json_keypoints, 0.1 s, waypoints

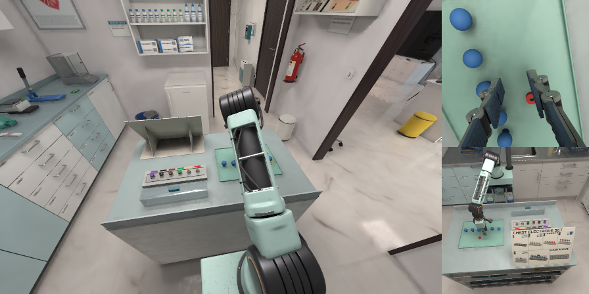R 636 -92 944, -1 1 -100, 100 -2 -1, 37. Base. Camera 2 123 1572, 72 -12 -68, -16 -99 0
{"arm": {"points": [636.8, -93.2, 1064.2, 607.6, -91.9, 944.4, 664.3, -93.0, 944.0]}, "base": [0.0, 0.0, 0.000]}

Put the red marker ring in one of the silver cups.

{"arm": {"points": [649.5, -148.4, 1054.3, 621.4, -148.6, 934.3, 677.4, -148.7, 934.3]}, "base": [0.5, -0.2, 0.000]}
